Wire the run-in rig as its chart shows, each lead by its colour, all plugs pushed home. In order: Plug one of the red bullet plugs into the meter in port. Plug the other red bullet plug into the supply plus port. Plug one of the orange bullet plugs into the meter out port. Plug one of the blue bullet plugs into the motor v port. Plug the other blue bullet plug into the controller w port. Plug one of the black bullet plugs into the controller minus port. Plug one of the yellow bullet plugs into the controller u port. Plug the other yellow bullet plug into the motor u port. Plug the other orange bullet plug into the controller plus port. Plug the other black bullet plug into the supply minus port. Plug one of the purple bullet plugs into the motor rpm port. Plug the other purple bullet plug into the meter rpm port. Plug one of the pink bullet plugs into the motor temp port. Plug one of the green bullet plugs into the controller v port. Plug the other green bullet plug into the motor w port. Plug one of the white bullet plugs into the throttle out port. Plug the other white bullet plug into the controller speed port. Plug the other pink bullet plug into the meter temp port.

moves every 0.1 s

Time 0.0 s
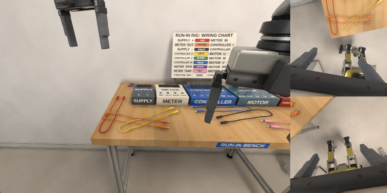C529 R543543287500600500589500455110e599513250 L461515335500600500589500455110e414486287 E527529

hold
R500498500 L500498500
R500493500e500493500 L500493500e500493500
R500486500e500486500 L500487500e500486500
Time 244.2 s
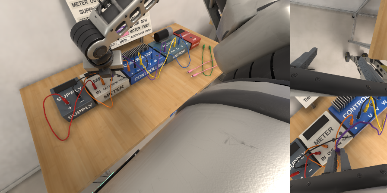C555 R465587335491587549599500517011e527506337 L376573203489598517583500556110e410557139 E457554

R497491515515489503500e507505503
R493492517515489504500e506507503
R488493520514489504500e505511504
R485504520513490504500e502517506
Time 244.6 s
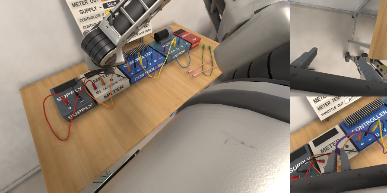C555 R461584343478574564594500533011e530509338 L376573203489598517583500556110e410557140 E457554

R485516519511492504500e498529507
R490530511508494503500e497538508
R496536504505496503500e497537506
R499532500503498502500e496530503
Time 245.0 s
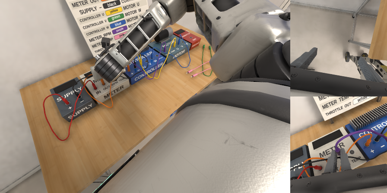C555 R458597347470565569592500540011e529523341 L376573203489598517583500556110e410557139 E457554

R499523500502498501500e497522501
R500512499e501512501
hold
R500501500
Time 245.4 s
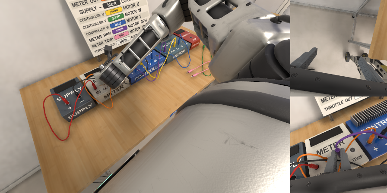C555 R458601347468564570591500542011e528529341 L376573203489598517583500556110e410557139 E457554

hold
hold
R500502501
R500504502
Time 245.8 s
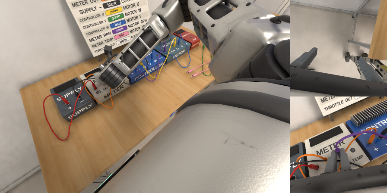C555 R458602348468564570591500541011e528529341 L376573203489598517583500556110e410557139 E457554

R500505502
R500505501
R500505500
R500506499
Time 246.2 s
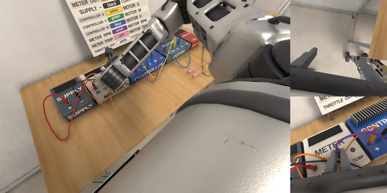C555 R458603348468564570591500541011e528530342 L376573203489598517583500556110e410557140 E457554

R500507499
R500509500
R501511500
R501514500
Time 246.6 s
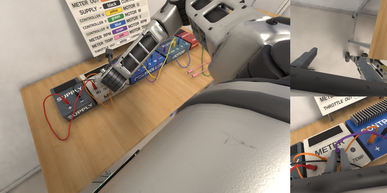C555 R457604348468562571591500541011e527532342 L376573203489598517583500556110e410557140 E457554

R501516500
R500501500498500499500
hold
hold
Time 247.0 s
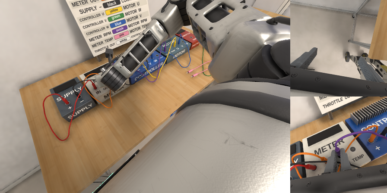C555 R458604348468564570591500541011e528532341 L376573203489598516583500556110e410557139 E457554

hold
hold
hold
hold
R500499500499500499500
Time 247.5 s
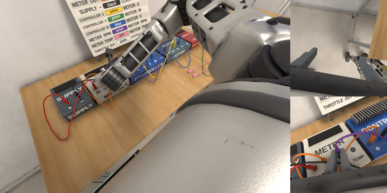C555 R458604348468563571591500541011e528532341 L376573203489598517583500556110e410557139 E457554

R500497500
R501497500
hold
R501501499
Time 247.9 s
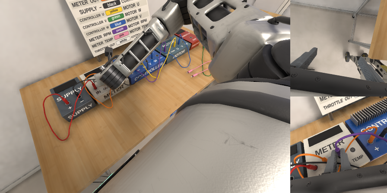C555 R458603348468564570591500541011e528531342 L376573203489598517583500556110e410557139 E457554

R501504499
R500506499
R500506500
R500507500
